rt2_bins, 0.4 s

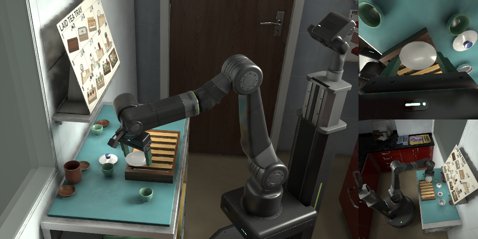R 512 -153 95, -17 -11 -98, 55 -84 0, 84. Base. Camera 884 890 927, -39 -76 -52, -90 44 2

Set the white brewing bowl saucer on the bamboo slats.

0 104 103 125 128 128 172 82 128 128 128
